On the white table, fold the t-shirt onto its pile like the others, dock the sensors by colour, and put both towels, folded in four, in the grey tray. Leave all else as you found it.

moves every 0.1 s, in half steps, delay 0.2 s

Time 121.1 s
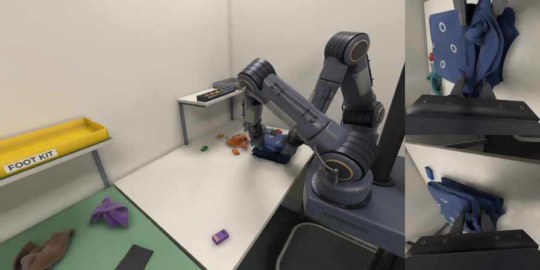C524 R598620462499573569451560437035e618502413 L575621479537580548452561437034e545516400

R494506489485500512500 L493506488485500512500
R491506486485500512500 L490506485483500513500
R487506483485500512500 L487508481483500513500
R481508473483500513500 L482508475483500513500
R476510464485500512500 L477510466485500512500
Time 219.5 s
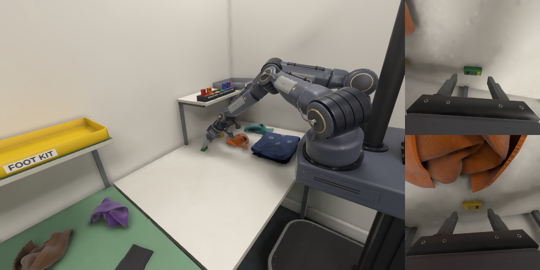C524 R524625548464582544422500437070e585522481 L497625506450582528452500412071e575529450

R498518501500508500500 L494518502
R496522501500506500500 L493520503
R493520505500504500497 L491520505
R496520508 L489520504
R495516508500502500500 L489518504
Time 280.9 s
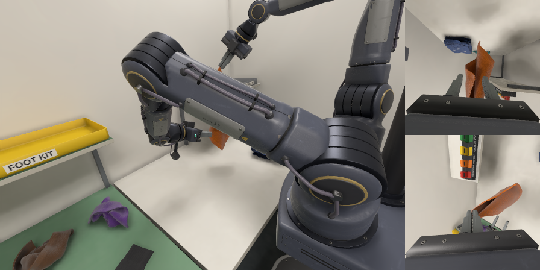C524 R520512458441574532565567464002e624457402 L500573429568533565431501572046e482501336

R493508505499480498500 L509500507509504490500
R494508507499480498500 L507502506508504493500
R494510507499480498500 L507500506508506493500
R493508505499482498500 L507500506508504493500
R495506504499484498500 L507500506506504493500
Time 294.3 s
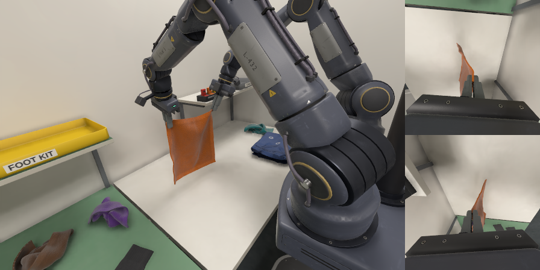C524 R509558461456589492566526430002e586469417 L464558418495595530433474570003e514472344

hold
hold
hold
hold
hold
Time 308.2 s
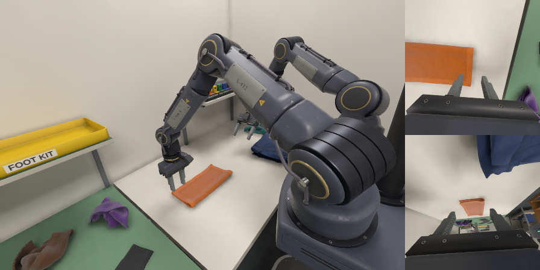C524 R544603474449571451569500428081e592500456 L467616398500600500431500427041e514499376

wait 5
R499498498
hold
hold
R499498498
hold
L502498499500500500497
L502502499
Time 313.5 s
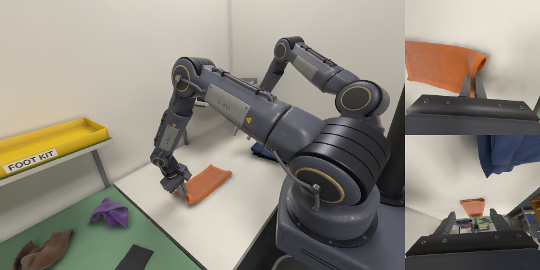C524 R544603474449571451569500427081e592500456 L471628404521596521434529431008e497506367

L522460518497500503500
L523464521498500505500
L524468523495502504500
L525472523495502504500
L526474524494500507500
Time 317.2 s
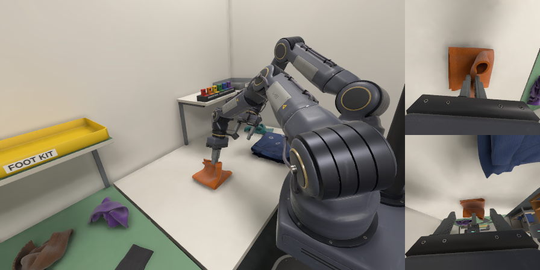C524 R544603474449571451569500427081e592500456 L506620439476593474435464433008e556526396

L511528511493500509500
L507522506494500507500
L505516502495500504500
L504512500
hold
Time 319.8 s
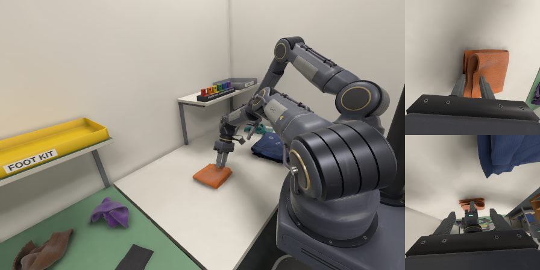C524 R544603474449571451569500427081e592500456 L513628446475593473436463433032e554538397

L522498519515500488500
L522498519514500486500
L522496519514500486500
L515490511513500489500e500484500
L511484500510500492503
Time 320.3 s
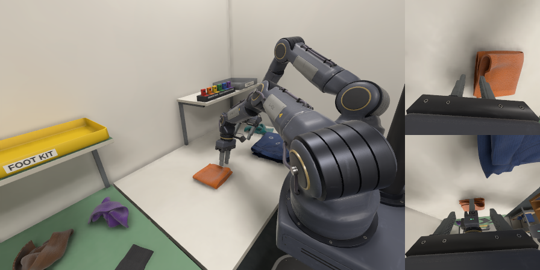C524 R544603474449571451569500427081e592500456 L519628452486598485432479429032e553532397

L510470492508500493500
L510458488506500493500
L511452483506500493500
L509452484505500496500
L507464485503500497500
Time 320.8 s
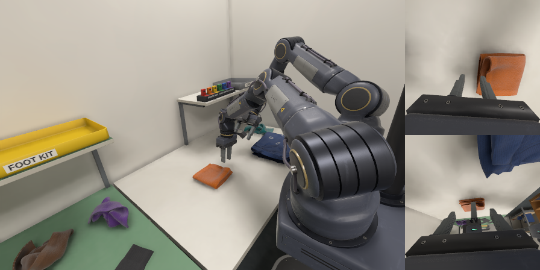C524 R544603474449571451569500427081e592501456 L521621451493599492431489428035e555521395

L504476488
hold
hold
hold
hold
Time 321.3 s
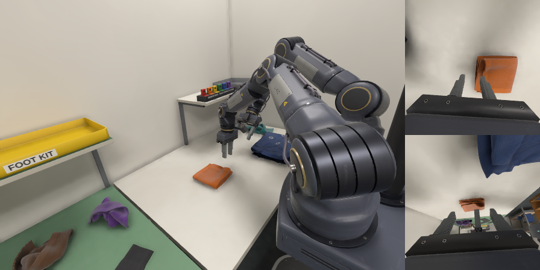C524 R544603474449571451569500427081e592501456 L522615449494600493431491428035e556515393

hold
L499498496502500499500
hold
hold
L499498498
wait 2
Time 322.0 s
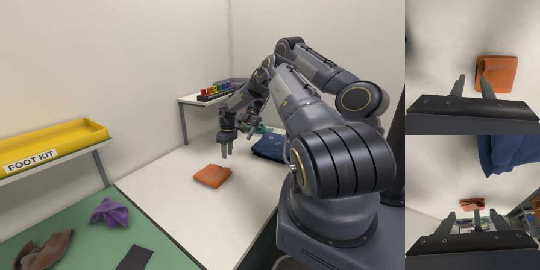C524 R544603474449571451569500427081e592501456 L522615449494600494431492428035e556514393

L497494491
R501498497500500500497 L489488483500502500500
L478478470501504497500
L468470459503506497500
L459464447503506497500
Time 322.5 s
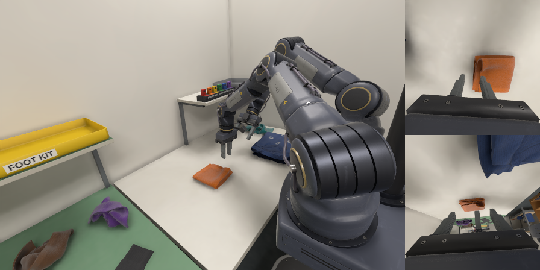C524 R544603474449571451569500427078e592501456 L519612445495600494430493429035e555511392

R499498496500500500495 L454460438503506497500
L450460435503506497500e472444472
R499498498500500500497 L450462433503508497500
L450464433503508497500
R501498497 L452470435503508497500
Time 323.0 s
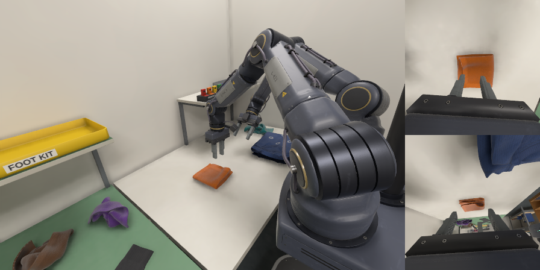C524 R544603474449570451569500428070e591501456 L508604431498600497426497433035e548496385

L449472432503508497500
R501498497502500499495 L450478433503508497500
L447480432504512500500
R499498498500500500497 L450484433507516502503e463468463
L449484432508518504500e463470458
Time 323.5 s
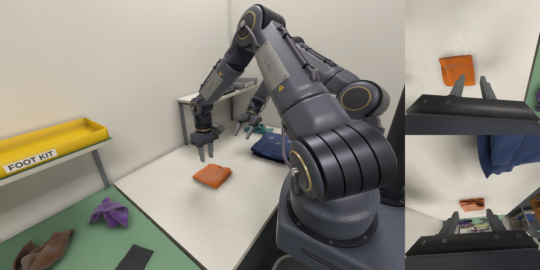C524 R544603474449571451569500428065e592500456 L495597414500600501421501439035e537484375

L450484433508518504500
L450486433508518504500
R500496496500500500495 L446486430508518505500
L448488430508516505500
R501498497 L448488430508516504503
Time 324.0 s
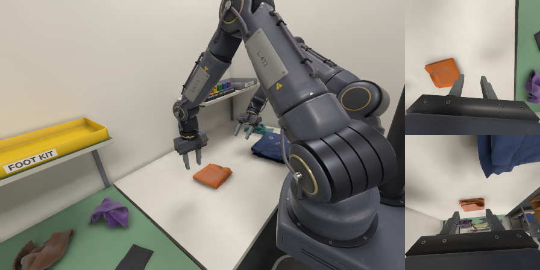C524 R544603474449571451569500428057e592501456 L482594397497600509412502453038e525477361

L449488432508518504500
R499500498500500500495 L446490430508518504500
R499498498 L448490430508518504500
R501498497500500500497 L447492428508518504500
R502498499 L447492428510518505500
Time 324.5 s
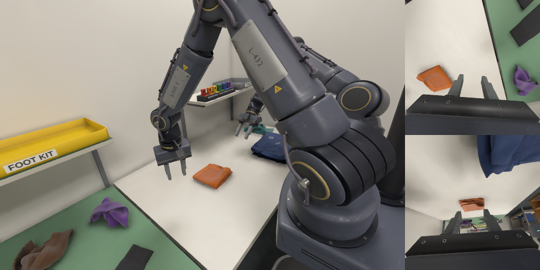C524 R543603474449570451569500428052e592501456 L468591380496599516405502468041e513473344

L447494428510518503503e462502439
L452496435508516504500e468506448
L461498446506514504500e474508459
L473498461505510502500
R501498497502500499497 L483498472503506501500
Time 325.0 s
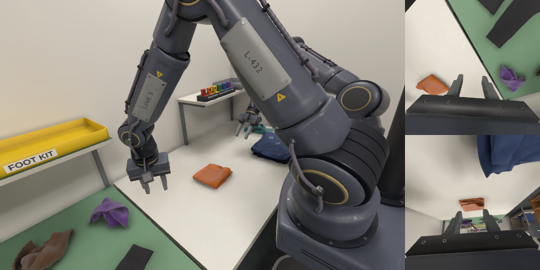C524 R544603474449570451569499428049e592501457 L455590363496597524402500482044e504473328

L493498488
hold
hold
hold
hold
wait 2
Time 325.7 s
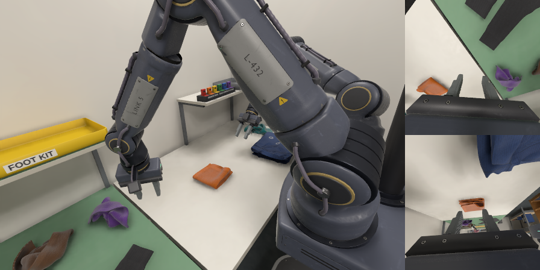C524 R544603474449571451569500428046e591500456 L453590359496597525401500485044e503473326

hold
L504498499
L504500500
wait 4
R499500498499502498500
R497502493496502495500
R495504487495502491500
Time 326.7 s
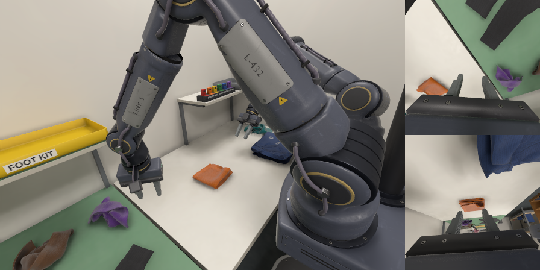C524 R543603474449571451569499427046e591500456 L453590360496597525401500485044e503473326

R492506484495504487500
R489510481496506482500e480500492
R487512477494508479500e478502491
R486514473493508475500e472502487
R484516470493510470500e466504483
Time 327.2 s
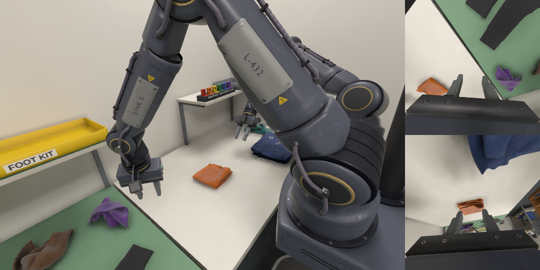C524 R541605470456575450564487425046e587500454 L453590360496597525401500485044e502473326

R482516468494512468500e464502479
R482518464497514465500e462502478
R480518465499516462500e458500473
R480518465501518461500e454502468
R479518465504522460500e453502464
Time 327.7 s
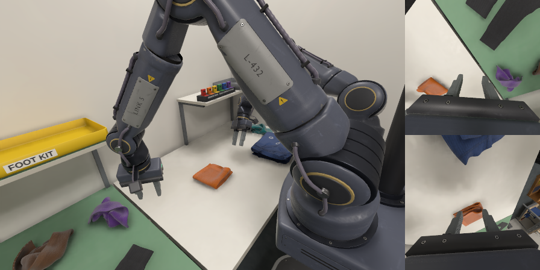C524 R536610462474583451549467419046e578500449 L453590360496597525401500485044e503473326

R478516463509522460500e453500460
R476516464513524461500e452498456
R477516466518526461500e453500454
R476514470522528466500e454500451
R472510470525530469500e456500446 L502498499
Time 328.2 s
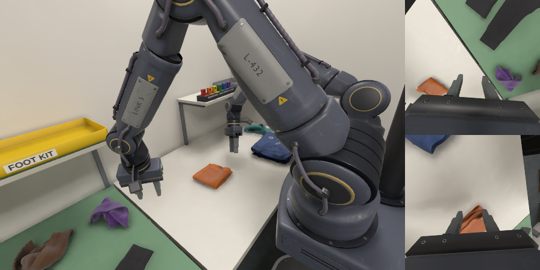C524 R530615453496592462518463409046e566500438 L453590360496597525401500485044e502473326

R470508471526532473500e457502443
R467508470530532476500e459502441
R466506472532532482500e462502439
R464502473534532487500e466500438
R464500473533532492500e468502437
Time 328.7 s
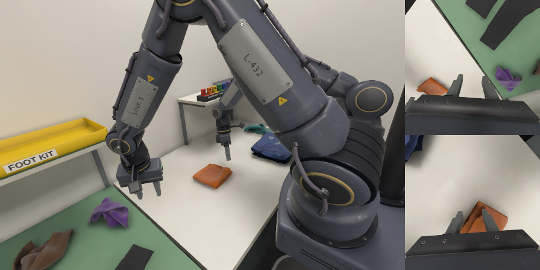C524 R522618445511598485485486402046e555500423 L453590360496597525401500485044e503473326

R462496473533532496500e472502436
R462496472532530501500e474504437
R459494470532528505500e479504437
R461494470529526508500e482504441
R461492470528524511500e485504442
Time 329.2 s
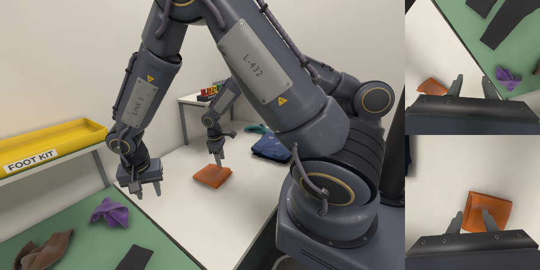C524 R511617438513599510459515410046e549500406 L453590359496597525401500485044e503473326

R462492472525522514500e488504445
R466490472521520516500e492504450
R468492471519518516500e493504453
R470490471516516515500e495504457
R473492474514514514500e496504461
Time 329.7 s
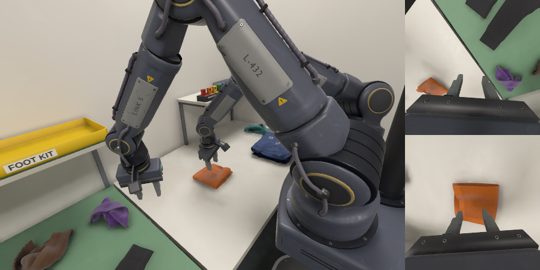C524 R501616430505596529441526424046e546500392 L453590359496597525401500485044e503473326

R477492479511512513500e498504467
R482494479509510514500e498504471
R485494482507508512500e500502477
R491494486505506509500e500502483
R493496492
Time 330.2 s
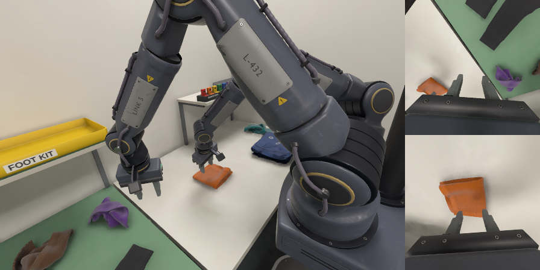C524 R495614424497592538430526433046e546501384 L453590359496597525401500485044e503473326

R498498494501502502500
hold
hold
R503498501
hold
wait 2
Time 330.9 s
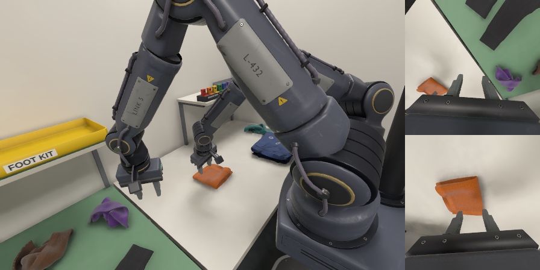C524 R494614423496592539429525435046e546501382 L453590359496597525401500485044e503473326

R504498500
R505498502
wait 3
R502502499
R501506502
R499514503499498503500
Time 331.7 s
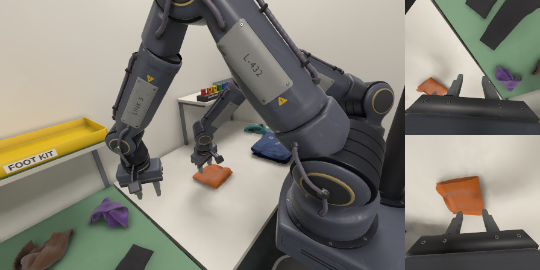C524 R494614423496592539429525435046e546501382 L453590359496597525401500485044e503473326

R500520504
R500524504
R497528503
R497530503499498503500
R500530504
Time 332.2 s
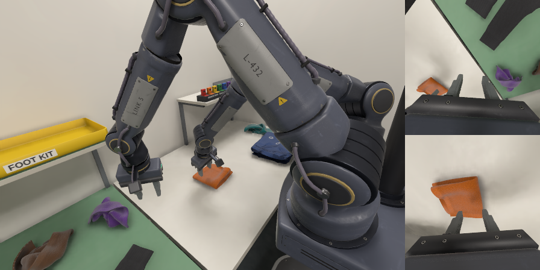C524 R493619424495592539429524434046e544505383 L453590359496597525401500485044e503473326

R500528504499498503500
R499530503
R500530504498500501500
R500530504498500501500
R500526504
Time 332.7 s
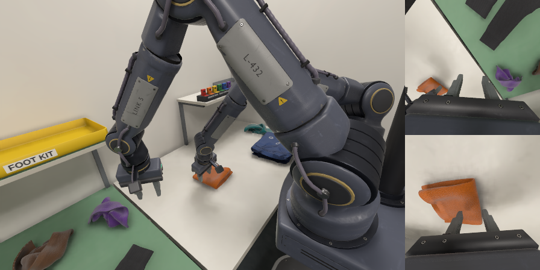C524 R493628425494592538429523433046e541511385 L453590359496597525401500485044e503473326

R503522501
R503514501
R503510501
hold
hold
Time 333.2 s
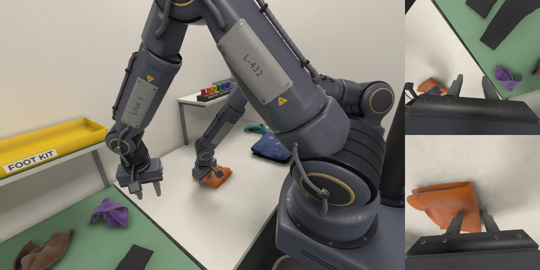C524 R492633426493593537429522433046e540516385 L453590359496597525401500485044e503473326

hold
R503502501
R505502502500500500494
R506502504502500499500
R509502507505502496487
R510502509507502495500
R507502506506502493489
R506500504508504493500
R508500505510504492490
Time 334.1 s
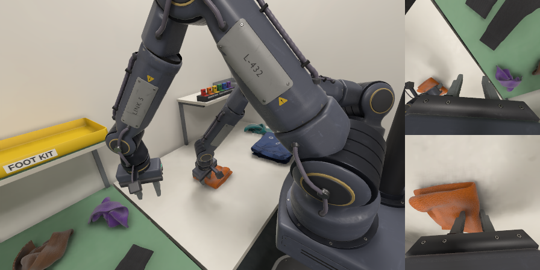C524 R493633427496591541429526434028e539517384 L453590359496597525401500485044e503473326

R508500505510504492490
R508502505510504492495
R508502505509506490500
R508502504509506490493
R508502504506504493493
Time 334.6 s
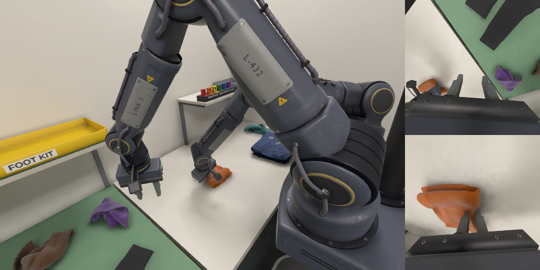C524 R494633428504588548429536439014e539522380 L453590359496597525401500485044e503473326

R507504502503502497495
R507504502502500499495
hold
hold
hold
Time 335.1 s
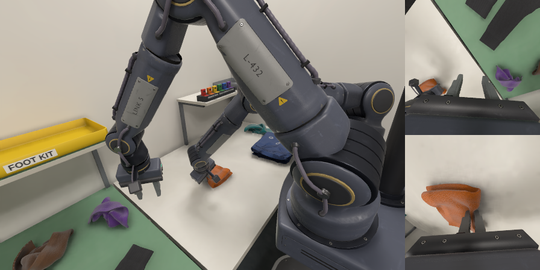C524 R495632429508585552430541442009e538524378 L453590359496597525401500485044e503473326

hold
R508498504
R510492505
R514478510
R518464515
R522452519
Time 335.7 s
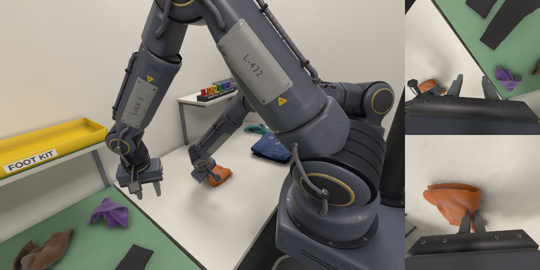C524 R496631429508585551430541442009e539522378 L453590359496597525401500485044e503473326

R525448521500500500500
R527446522498500501500
R527448522
R528450524498500501500
R528448524
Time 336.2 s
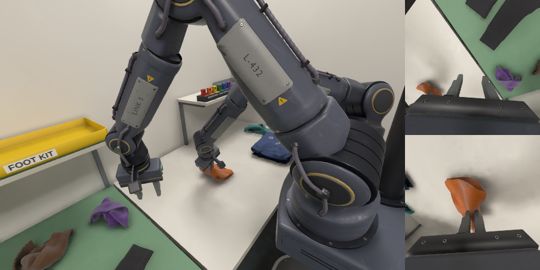C524 R502618435507586550430540442009e543508381 L453590359496597525401500485044e503473326

R530448523498498501500
R527448522497498503500
R527450522497498503500
R529450521497500503500
R529448519495498504500
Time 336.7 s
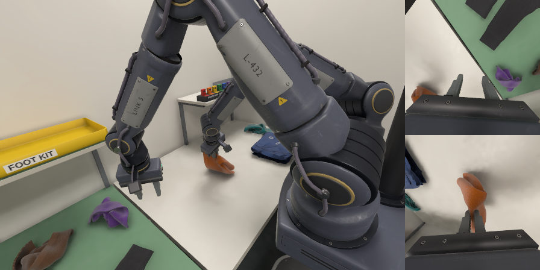C524 R508605441505587548429537440009e549495385 L453590359496597525401500485044e503473326

R528448517495498504500
R530448517495498504500
R529448515495498504500
R526452514495498504500
R524460512497498503500
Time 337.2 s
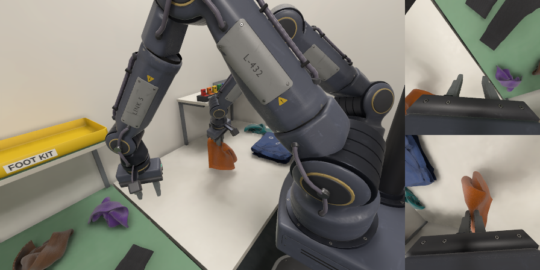C524 R515592445501589545429532437009e559482390 L453590359496597525401500485044e503473326

R518472508
R510480505499500503500
hold
R504496500
hold
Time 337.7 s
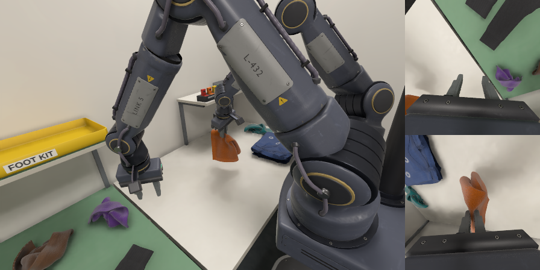C524 R519585447499590543429530436009e565476392 L453590359496597525401500485044e503473326

hold
hold
R505492502
R511484507
R519468512498498501500
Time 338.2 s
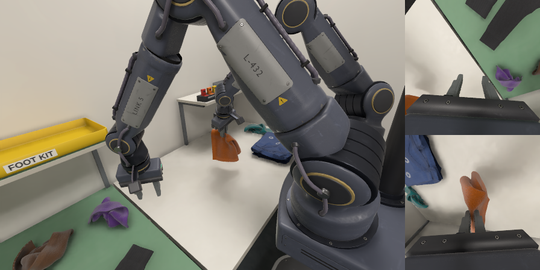C524 R519585447499590543429530436009e566476392 L453590359496597525401500485044e503473326

R528456517
R534444522
R537436525
R539432524
R539434524
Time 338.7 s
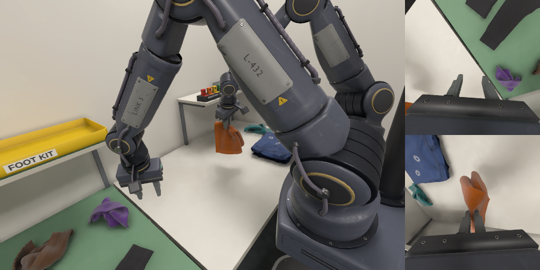C524 R525573452498591542429529435009e577468396 L453590359496597525401500485044e503473326

R537434525498500501500
R537432525
R536432523
R536430521
R534430522501500502500
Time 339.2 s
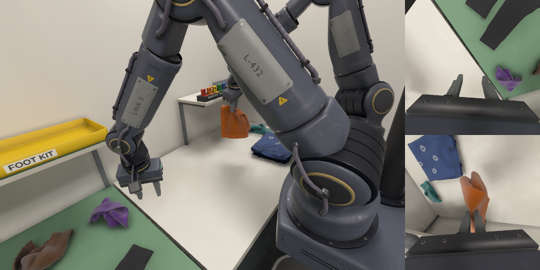C524 R534556458498591542429528435009e593461399 L453590360496597525401500485044e503473326

R534430522
R534430522
R533432520498500501500
R535430519
R535428519
